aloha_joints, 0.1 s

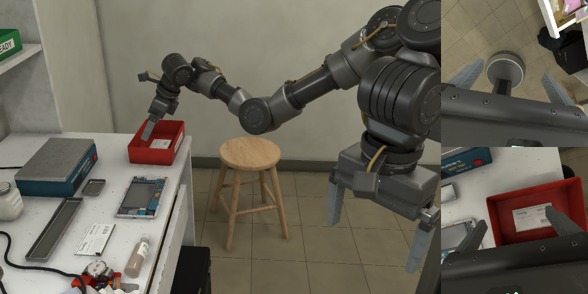R joints 29 38 70 71 -70 -93 -141, 393 -811 99, 31 -33 -89, -74 -68 0, 110. L joints 129 -8 -129 87 -46 41 -172, 527 -6 275, 0 0 -100, 0 -100 0, 110. Torso joints 702. Camera 960 191 656, -56 -67 -49, -76 65 -1
[2.248, -0.143, -2.259, 1.515, -0.802, 0.709, -3.010, 1.00, 0.507, 0.665, 1.228, 1.231, -1.214, -1.625, -2.463, 1.00, 0.702]

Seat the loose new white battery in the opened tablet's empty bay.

[2.248, -0.142, -2.258, 1.516, -0.802, 0.709, -3.010, 1.00, 0.514, 0.592, 1.129, 1.316, -1.189, -1.607, -2.387, 1.00, 0.702]
